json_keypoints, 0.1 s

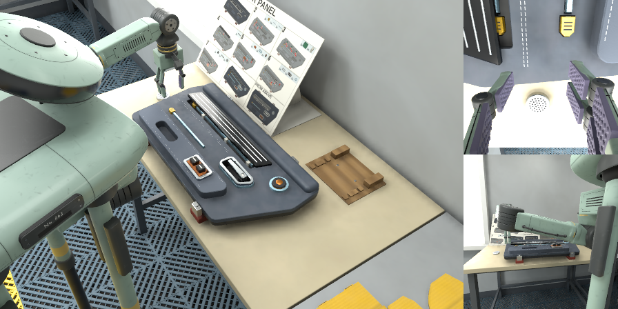R 714 278 929, -1 -1 -100, -94 33 0, 62. Base. Camera -223 -718 1903, 57 45 -69, 62 -79 0
{"arm": {"points": [715.0, 278.9, 1049.2, 752.8, 264.0, 929.1, 675.8, 291.2, 929.3]}, "base": [0.0, 0.0, 0.000]}

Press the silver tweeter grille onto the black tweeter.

{"arm": {"points": [735.8, 330.3, 1024.1, 774.3, 316.6, 904.1, 697.2, 343.8, 904.1]}}
